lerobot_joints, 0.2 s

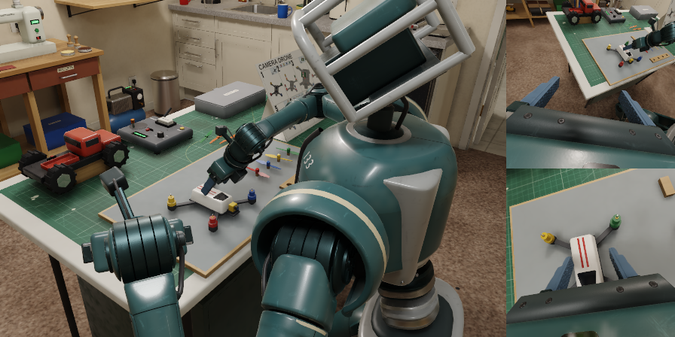R joints 80 49 -90 128 -135 88 91, 459 -182 78, 56 -11 -82, -19 -98 0, 67. L joints -8 57 58 143 -72 90 -2, 303 282 269, 59 -56 -58, -69 -72 -1, 110. Torso joints 326. Base. Camera -73 654 674, 39 -78 -48, -89 -45 1
{"right_j1.pos": 80.1, "right_j2.pos": 49.1, "right_j3.pos": -90.4, "right_j4.pos": 127.8, "right_j5.pos": -134.8, "right_j6.pos": 87.9, "right_j7.pos": 91.0, "right_grip.pos": 60, "left_j1.pos": -8.3, "left_j2.pos": 56.6, "left_j3.pos": 57.5, "left_j4.pos": 143.0, "left_j5.pos": -71.7, "left_j6.pos": 89.7, "left_j7.pos": -2.1, "left_grip.pos": 100, "t1.pos": 326.1, "forward.pos": 0.0, "left.pos": 0.0, "turn_left.pos": 0.0}

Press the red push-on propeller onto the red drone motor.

{"right_j1.pos": 82.3, "right_j2.pos": 56.2, "right_j3.pos": -91.2, "right_j4.pos": 130.4, "right_j5.pos": -133.1, "right_j6.pos": 86.8, "right_j7.pos": 90.7, "right_grip.pos": 30, "left_j1.pos": -8.2, "left_j2.pos": 56.9, "left_j3.pos": 57.6, "left_j4.pos": 142.9, "left_j5.pos": -71.5, "left_j6.pos": 89.6, "left_j7.pos": -1.9, "left_grip.pos": 100, "t1.pos": 324.5, "forward.pos": -0.2, "left.pos": 0.0, "turn_left.pos": 0.0}
